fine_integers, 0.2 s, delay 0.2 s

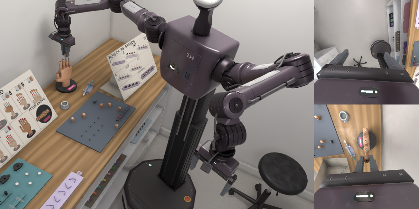R 260 -712 1081, 0 1 -100, 28 -96 -1, 17. L 472 411 1325, 0 0 -100, 0 -100 0, 110. Base. Camera 1032 569 2064, -60 -44 -66, -69 71 15
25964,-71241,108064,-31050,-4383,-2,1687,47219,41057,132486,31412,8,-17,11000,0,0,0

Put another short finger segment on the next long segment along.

25960,-71317,107286,-31122,-4386,-54,29,47227,41052,132485,31401,8,-2,11000,0,-4,1
